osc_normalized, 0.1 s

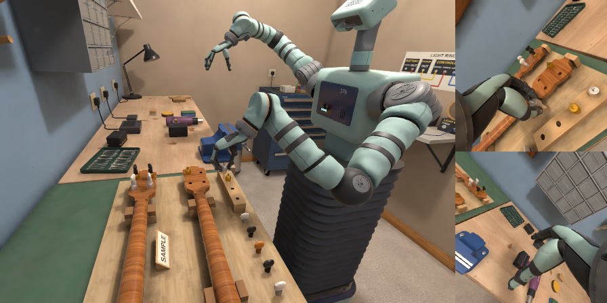R 464 -314 358, 0 0 -100, 100 0 0, 81, tips 13 -10 103, 18 89 104, 3 90 105. L 543 132 118, 0 0 -100, -100 -1 0, 14, tips 13 -25 104, 20 -52 105, 5 -52 105. Base. Camera 697 663 423, -26 -87 -42, -96 27 6

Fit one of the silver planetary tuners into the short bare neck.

[0.002, 0.000, -0.001, 0.000, 0.000, 0.000, -1.00, 0.000, 0.000, 0.000, 0.000, 0.000, 0.000, 0.000, 0.000, 0.000, 0.128, -0.030, -0.006, 0.000, 0.000, 0.000, 1.00, 0.000, -0.010, -0.004, 0.003, 0.006, -0.001, 0.000, 0.000, 0.000, 0.000, 0.000, 0.000]
